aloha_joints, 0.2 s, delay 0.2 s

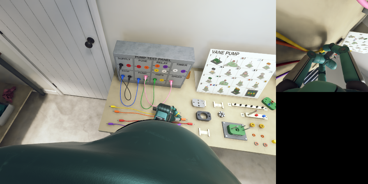R joints 5 -1 90 -7 -82 44, 455 -121 860, 51 -57 -64, 43 -48 77, 20, tips 0 29 106, 10 6 148, -13 7 150. Torso joints 811. Base. Head 18 61. Camera 93 21 1688, 47 16 -87, 32 -95 0
[0.081, -0.024, 1.574, -0.120, -1.423, 0.763, 0.14, 0.000, 0.029, 0.106, 0.010, 0.006, 0.148, -0.013, 0.007, 0.150, 0.811, 0.000, 0.000, 0.000, 0.321, 1.057]

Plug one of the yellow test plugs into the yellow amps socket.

[0.023, -0.072, 1.759, -0.141, -1.510, 0.676, 0.03, 0.000, 0.029, 0.106, -0.006, -0.004, 0.137, 0.004, -0.003, 0.138, 0.811, 0.000, 0.000, 0.000, 0.319, 1.056]
